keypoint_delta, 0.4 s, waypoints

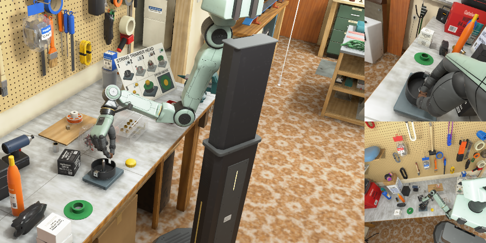R -212 1030 1450, 27 94 -21, -49 -5 -87, 2, tips 19 40 148, 22 68 150, 8 54 76, -13 51 68. Base. Camera 1128, 5 50 86, 100 -10 0

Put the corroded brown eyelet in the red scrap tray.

R503479508490502493493503502t502518494i503483494m500500500r500501499 B500500500
